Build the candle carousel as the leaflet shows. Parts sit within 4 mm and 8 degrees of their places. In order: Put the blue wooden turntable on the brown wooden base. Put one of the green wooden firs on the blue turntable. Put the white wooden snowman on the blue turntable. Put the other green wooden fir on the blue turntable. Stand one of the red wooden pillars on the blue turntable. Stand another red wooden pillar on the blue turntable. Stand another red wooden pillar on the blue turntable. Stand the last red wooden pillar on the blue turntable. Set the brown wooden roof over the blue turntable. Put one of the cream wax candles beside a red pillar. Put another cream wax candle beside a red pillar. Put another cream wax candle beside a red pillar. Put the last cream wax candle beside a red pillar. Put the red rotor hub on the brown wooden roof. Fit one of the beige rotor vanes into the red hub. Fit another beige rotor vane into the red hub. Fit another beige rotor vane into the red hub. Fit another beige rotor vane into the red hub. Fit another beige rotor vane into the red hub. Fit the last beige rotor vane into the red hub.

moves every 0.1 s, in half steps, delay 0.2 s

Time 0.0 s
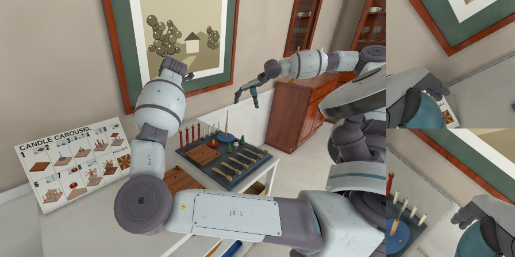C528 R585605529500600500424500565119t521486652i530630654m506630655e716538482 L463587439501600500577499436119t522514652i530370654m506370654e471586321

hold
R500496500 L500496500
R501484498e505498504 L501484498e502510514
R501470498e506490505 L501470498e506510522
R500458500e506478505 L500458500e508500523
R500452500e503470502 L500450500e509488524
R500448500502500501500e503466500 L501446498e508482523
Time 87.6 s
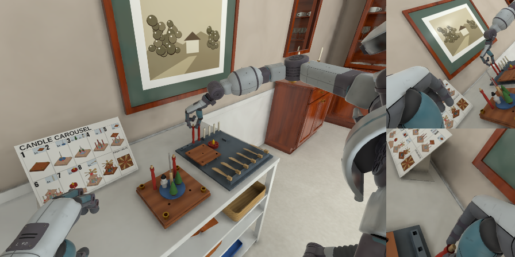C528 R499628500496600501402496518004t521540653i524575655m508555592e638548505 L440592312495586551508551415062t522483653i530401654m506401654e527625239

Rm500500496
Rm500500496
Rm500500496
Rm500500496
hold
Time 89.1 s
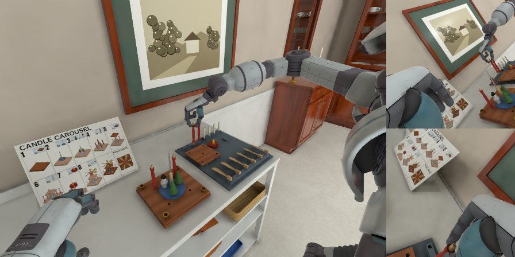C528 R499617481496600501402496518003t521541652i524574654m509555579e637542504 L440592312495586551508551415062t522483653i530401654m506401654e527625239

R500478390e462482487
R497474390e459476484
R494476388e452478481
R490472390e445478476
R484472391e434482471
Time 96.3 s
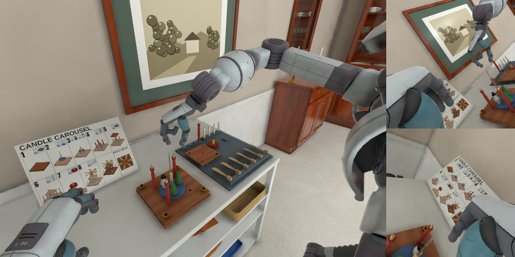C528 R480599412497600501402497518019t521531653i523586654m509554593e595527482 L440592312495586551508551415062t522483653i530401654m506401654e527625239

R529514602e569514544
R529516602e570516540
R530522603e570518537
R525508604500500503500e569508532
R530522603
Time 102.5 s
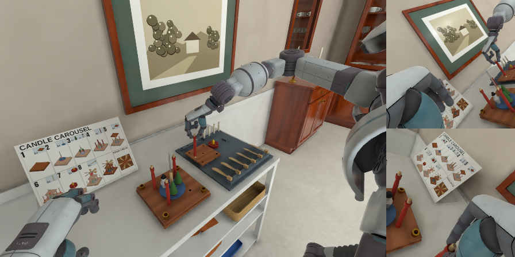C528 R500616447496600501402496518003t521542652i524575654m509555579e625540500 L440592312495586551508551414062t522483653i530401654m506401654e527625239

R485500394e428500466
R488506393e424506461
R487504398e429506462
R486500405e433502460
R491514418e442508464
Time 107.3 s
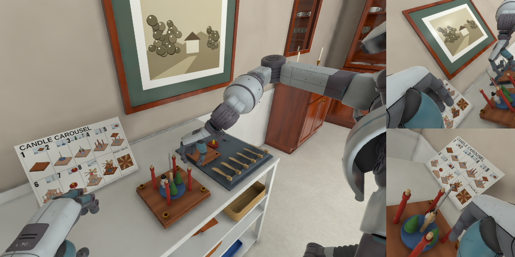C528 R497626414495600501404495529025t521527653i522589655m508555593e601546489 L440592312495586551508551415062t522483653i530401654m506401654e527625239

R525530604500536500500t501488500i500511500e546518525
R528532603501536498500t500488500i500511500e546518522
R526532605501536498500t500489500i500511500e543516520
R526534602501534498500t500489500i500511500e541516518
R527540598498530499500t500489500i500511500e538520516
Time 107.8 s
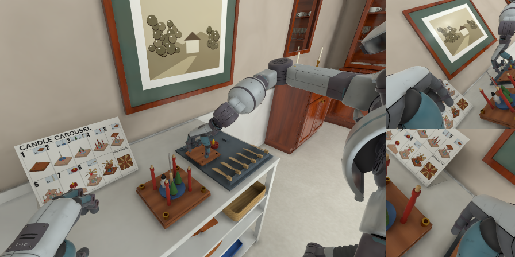C528 R504633441497600502418497557051t521509654i521607655m508555593e615551497 L440592312495586551508551415062t522483653i530401654m506401654e527625239

R520530587500524500500t500489499i500511499
R518532569500518500500t500489499i500510498
R512528547501512498500t501491498i501508498
R506526525
R501516508
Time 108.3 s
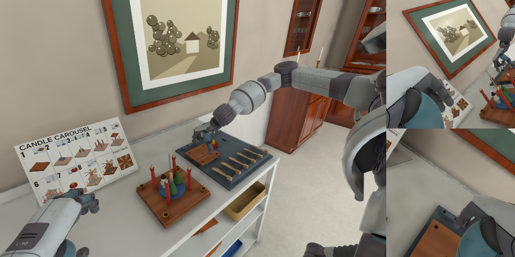C528 R511642465498600501435498576078t521492653i521624654m508555593e625556501 L440592312495586551508551415062t522483653i530401654m506401654e527625239

R500508503
hold
hold
hold
Rt503499500
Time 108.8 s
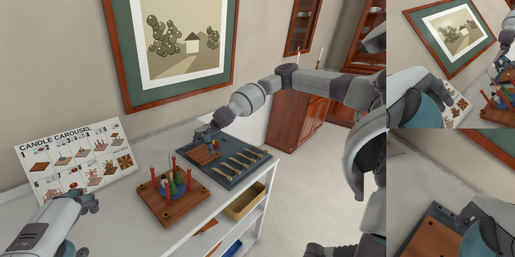C528 R512646469499600502436498577085t522487652i522630653m508555593e626558501 L440592312495586551508551415062t522483653i530401654m506401654e527625239

Rt500496499i500504498m500501504
Rt499487495i503515493m499512524
Rt495478488i506524485m497552546
Rt501474481i507523483m498583539
Rt499482484m499587515
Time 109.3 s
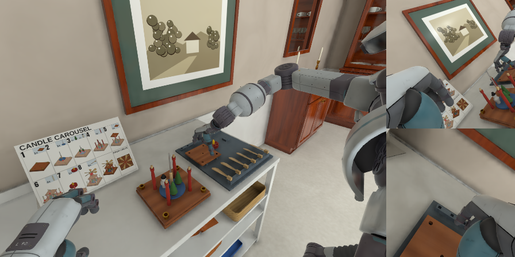C528 R512646468499600502436498577093t523482650i522634651m508556600e626558501 L440592312495586551508551415062t522483653i530401654m506401654e527625239

Ri503509490
Rt499497495m500525493
Rm500512495
R500502500t501501500i500498502m500503500
R500512500t501505504i500495505m500497504e500502500
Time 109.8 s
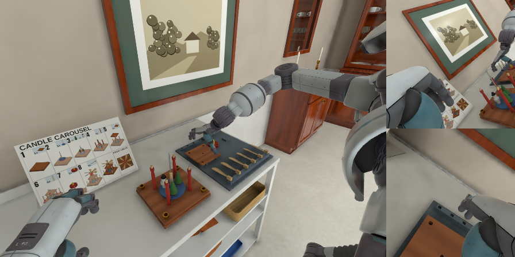C528 R512646468499600502436498577119t521456631i530659631m506653635e626558501 L440592312495586551508551415062t522483653i530401654m506401654e527625239

R500524500t501505505e498508499
R500538500t500505505i500496504e492516497
R500548500t500504503i500497502e491524496
R498544499t500501500i500500501e495526496
R498532499500500503500t500502501i500498501m500499501e497518498
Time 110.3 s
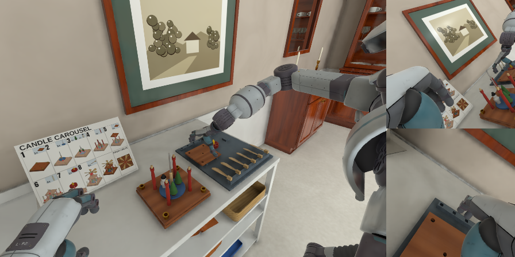C528 R512651469499600502436498577119t522461635i530654635m506654638e625560501 L440592312495586551508551415062t522483653i530401654m506401654e527625239

R500518500t500500501i500500501m500500501e498510499
Rm500501500
Rm500500499
Rt500500501i500498501m500498501
Rt500504504i500494505m500494505
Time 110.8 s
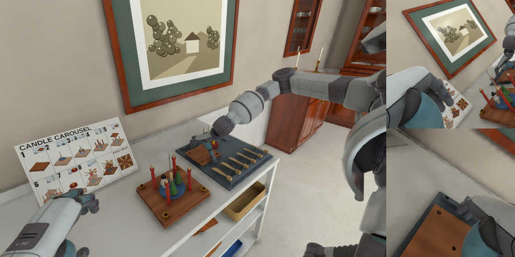C528 R511658468498600502436497577119t522463637i530653637m506653639e624564500 L440592312495586551508551415062t522483653i530401654m506401654e527625239

Rt500508506i500491507m500491508
Rt500511507i500489509m500489509
Rt500509505i500491506m500489507
Rt500506503i500494504m500495503
Rt500501501m500499500
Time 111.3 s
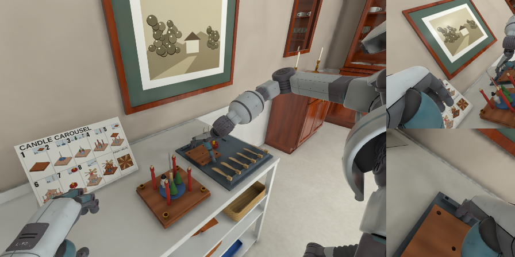C528 R511658468498600502436497577119t522470643i530645644m506645646e624564500 L440592312495586551508551415062t522483653i530401654m506401654e527625239

R500502500t500503501i500491503m500496500
Rt500514505i500483505m500491501
Rt500520507i500481505m500490502
Rt500521507i500482505m500490503
Rt501527507i499480507m500488504
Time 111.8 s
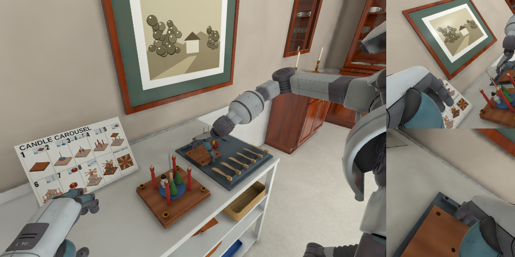C528 R511658469498600502436497577119t522473645i530638648m506638648e624564500 L440592312495586551508551415062t522483653i530401654m506401654e527625239

Rt501529507i499479507m500488504
hold
Rt499523506i500480506m500489503
R499502502t498517505i500483506m500490503
R499492502t498513503i500486505m500491502
R499478502t498511503i500487505m500492502
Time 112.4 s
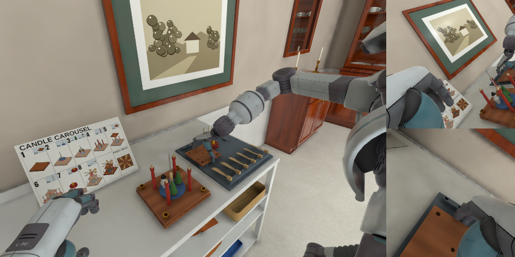C528 R511657468497600503436496577119t523475646i530638649m506638650e625564500 L441592311495586551508551415062t522483653i530401654m506401654e527625239

R497456498t498507501i500490503m500493501
R496436492t498504500i500491503m500494501e499462502
R490420480t498502500i500492503m500495501e491454498
R482408467t498503501e482452494
R473408452t498506502i500491503m501494501e467454488
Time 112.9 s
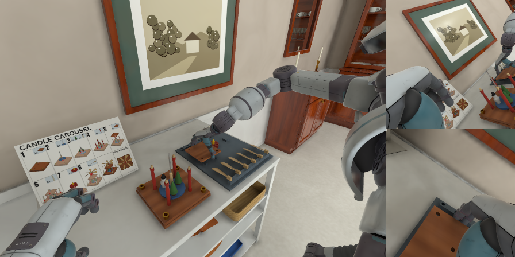C528 R511649468498600502436497577119t522475645i530639649m506639651e625559501 L440592312495586551508551415062t522483653i530401654m506401654e527625239

R466412442e456456482
R462422434t499506502i500492503e444460475
R458424426t499506502e436464469
R457434420t499507502i500491503m500494501e430466463
R454434418e430464457
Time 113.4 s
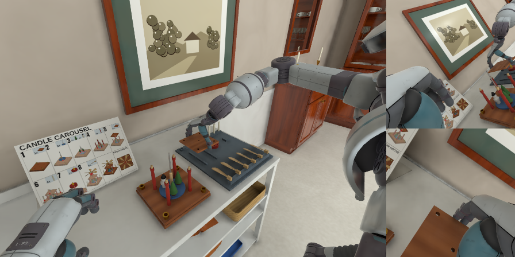C528 R504626455497600502436497577119t521475645i530638649m506639651e616548497 L440592312495586551508551414062t522483653i530401654m506401654e527625239

R454440418i499492503e428468453
R455444416i499491503e430474453
R454446415t500508503i499490504e430472447
R451438416502500501500e432468444
R454446415e433472440
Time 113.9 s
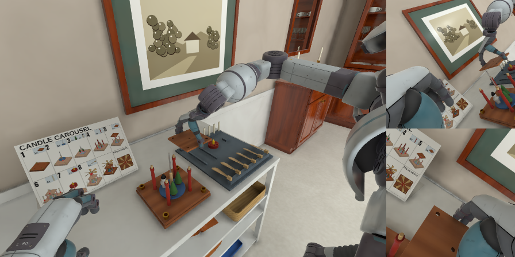C528 R492611434498600502436497577119t522475645i530639649m506639651e598540487 L440593312496586551508551414062t522483653i530401654m506401654e527625239

R452448414t499507502i500491503e434474435
R450456413t499506501i500492502m500495501e434476431
R454478415t499505501i500493502e439492434
R460502433e451504446
R474528455t498508502i500490504m500493501e464512461
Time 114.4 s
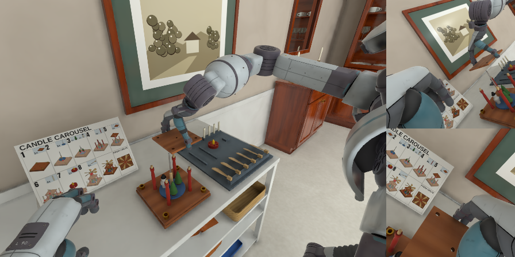C528 R479597411498600502437497577119t522475646i530639649m506639650e580532470 L440592312495586551508551414062t522483653i530401654m506401654e527625239

R488542479t498512504i499488505m500492502
R498534493t498513504i499487505
R500516500t498512504
R502506501t499510503i500489504
Rt499508502i500491503m500493501
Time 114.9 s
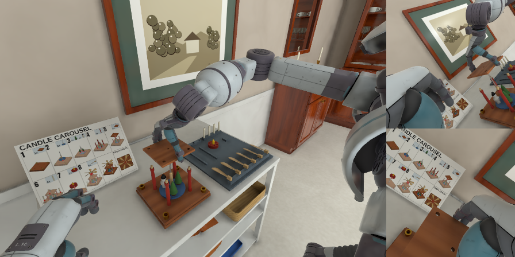C528 R473602401498600503437497577119t522476646i530639649m506639651e571536461 L440592312495586551508551415062t522483653i530401654m506401654e527625239

Rt499506502i500492503m500494501
Rt499504501i500493503m500495501
R499502502500498503500
R500508503501498506500t499503500
R500510503t499503500i500493502
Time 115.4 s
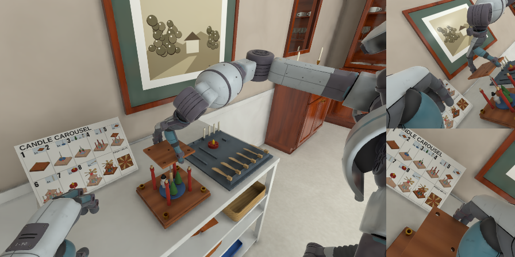C528 R473603401498600503436496577119t522476646i530640649m506639650e571536461 L440592312495586551508551415062t522483653i530401654m506401654e527625239

R500508503t499502500
R500508500t499503501
R500508500t499506502i500491503m500494501
R500508500t499511503i499488504m500492501
R500506500t499513504
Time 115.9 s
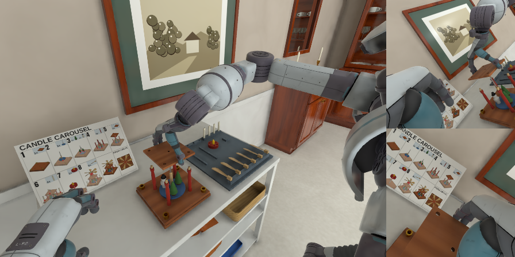C528 R473606401495600503436495577119t522475645i530639649m506639651e572538462 L440592312495586551508551415062t522483653i530401654m506401654e527625239

hold
R500502500i500487505
hold
hold
R500508500t498510503i500488504
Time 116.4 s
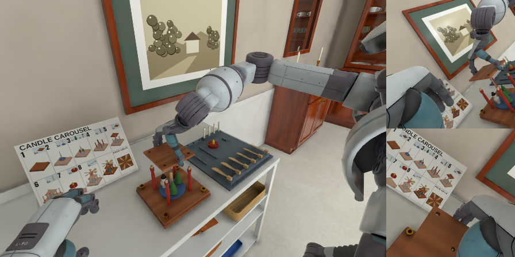C528 R473607401495600503436495577119t522477646i530640649m506640650e572539462 L440592312495586551508551415062t522483653i530401654m506401654e527625239

R501518498t498509503i500489504
R501532498t498508502m500493502
R498536499t499508502i500490504e495516496
R500540500e495516496
R500538500t499507502i500491504e495518496
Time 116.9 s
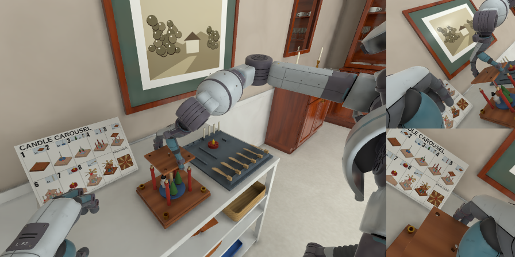C528 R473612401495600503436495577119t522476646i530639649m506640650e571541462 L440592312495586551508551415062t522483653i530401654m506401654e527625239

R503534500t499505501i499491503m500494501e499520502
R500522500t499504501i499492503e498512499
R500512500t499502500
Rt499503501
Rt498505501i500492503
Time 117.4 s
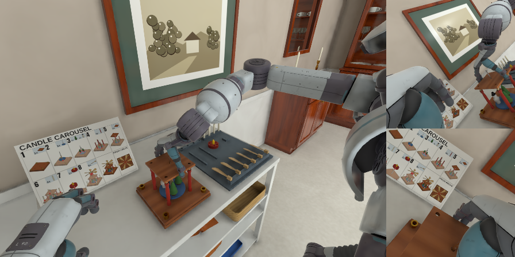C528 R473620401495600503436495577119t522476645i530640649m506640650e571545462 L440592312495586551508551415062t522483653i530401654m506401654e527625239

Rt498507502i500492503m501494501
R500500500
R500502500498500503500t499508503
R502506501496500505500
R502508501
R502508501500500503500
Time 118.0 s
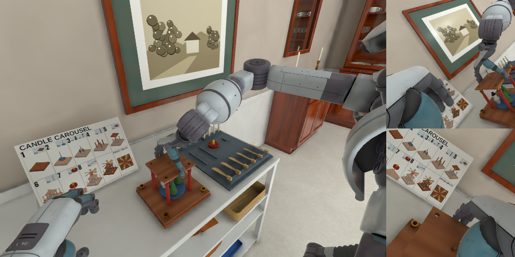C528 R473621401494600502436495577119t521476645i530639649m506639650e571546462 L440592312495586551508551415062t522483653i530401654m506401654e528625239

R500508500t500506502
R500508500t500506501i500493502
R500508500t500505501m500495501
R500508500
R500510500t498507502i499491503m500494501
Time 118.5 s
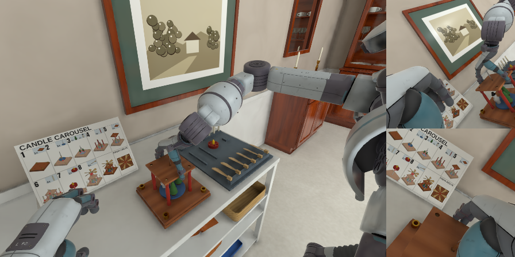C528 R473623401492600502436494577119t522476646i530639649m506639650e571548463 L440592312495586551508551415062t522483653i530401654m506401654e527625239

R500510500t498512504i499488505m500492502
Rt498513504i499487505
R500500500t499513504m500491502
R500500500t499512504i500488504m500492502
hold
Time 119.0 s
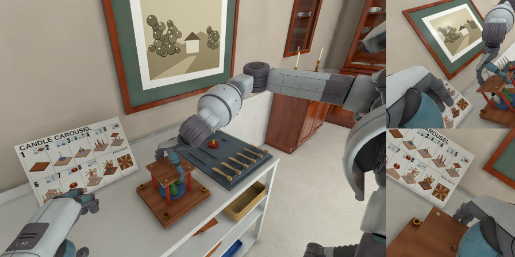C528 R473625401492600502436494577119t522476646i530639649m506639650e571549463 L440592312495586551508551415062t522483653i530401654m506401654e527625239

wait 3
Rt499513504i499490504m500493501
Rt499507503i500495502m500497501
Rt500499500i500499500m500499500
Ri500500499m500500499
Rt500499499i500501499m500501499
R500502500500500500500t499500499m500501499
Rt500499499i500501499m500502499
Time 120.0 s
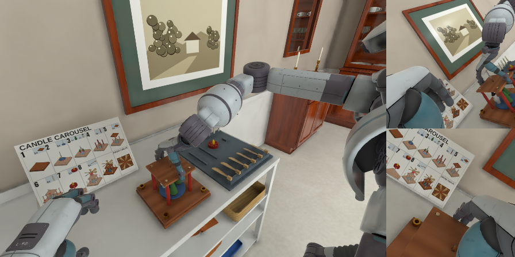C528 R473625401493600501436494577119t522474645i530640648m506640650e571549463 L440592312495586551508551415062t522483653i530401654m506401654e528625239

Rt506494496i500505496m500506496
Rt501490494i500511491m500509492
Rt497491493m500509492
Rt496496497i500506495m500505495
Rt498501500i500501499
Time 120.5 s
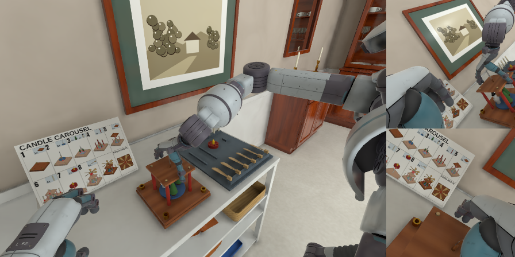C528 R473625401493600501436494577119t525465640i530648642m506648644e571549463 L440592312495586551508551415062t522483653i530401654m506401654e528625239

hold
R500494500t500501501
R500482500
R502470504
R504460511500498500500
R512458531500496500500e527472530
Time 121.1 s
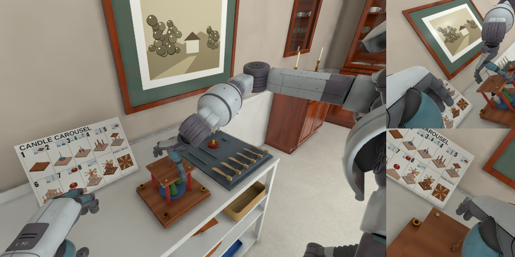C528 R473623401492600501436494577119t521465639i530651639m506651641e571549463 L440592312495586551508551415062t522483653i530401654m506401654e527625239

R520464557500492500500e546474549
R528480579501488498500e562482564
R534490588501486498500e571488568
R536500589498486499500e574492565
R532504584498486499500
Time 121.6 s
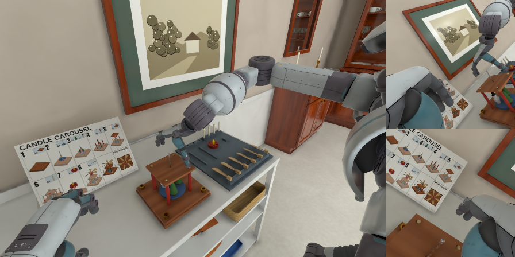C528 R477615412493600502432494573119t521465639i530651639m506651641e580543472 L440592311495586551508551415062t522483653i530401654m506401654e527625239

R526508572500488500500
R521512558501492498500
R516514542
R509514524500498500500e520500513
R505512514e510502507
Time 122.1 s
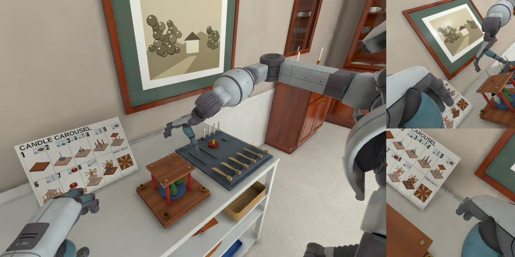C528 R485616432493600501424494565119t521465639i530651639m506651641e597543487 L441592312495586551508551415062t522483653i530401654m506401654e528625239

Re503500502
hold
hold
hold
hold
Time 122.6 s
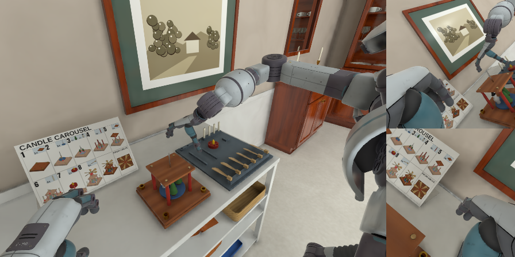C528 R486618436493600501423494564119t521465639i530651639m506651641e600544489 L440592312495586551508551415062t522483653i530401654m506401654e527625239

Ri500499500
Rt500503502i498496503m500489503
Rt503509506i495490508m500451502
Rt498516510i493491509m501417478
Rt500518510i494483510m502421454
Ri496486507
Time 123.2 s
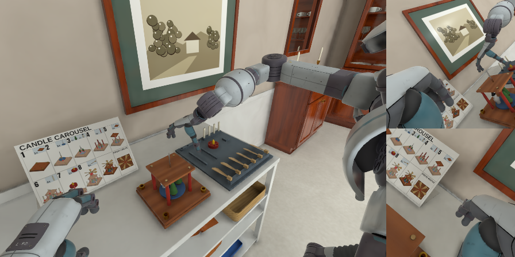C528 R486618436493600501423494564119t523470643i527645644m506620645e600544489 L440592312495586551508551415062t522483653i530401654m506401654e528625239

Rt502507503
Rt500503501m501497492
Rm501498494
R502498501t499507502i500498501
R504494511t500510502i500495502
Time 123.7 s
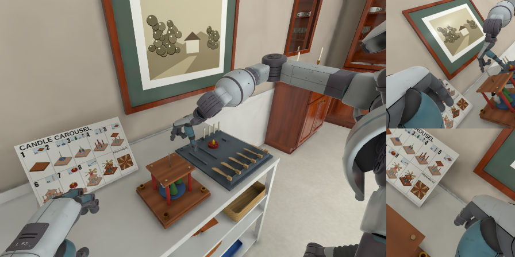C528 R486618436493600501423494564086t522486652i522630653m508556597e600544489 L440592312495586551508551415062t522483653i530401654m506401654e528625239

R509492524500498500500t500513501i500492502
R515496544500494500500t500512500i500490501
R523500562500492500500t500510500i500490500e554498531
R531506578498488499500t500509500i500493499e568500536
R536508592500484497500t500510500i500493499e584498541
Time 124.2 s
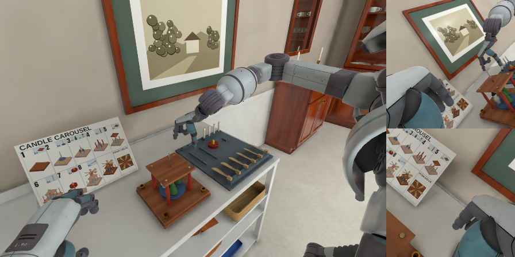C528 R488617442493600501422494562064t522501653i522618656m509555593e605544491 L440592311495586551508551415062t522483653i530401654m506401654e528625239

R540514600501480498500t500511500i500492500e590506540
R539512604500480500500t500510500i500490500e591506536
R540518603500478500500t500509500i500489500e587510530
R538512603500478500500t500509500i500489500e584508525
R540518603501478498500t500508500i500489500e577508520
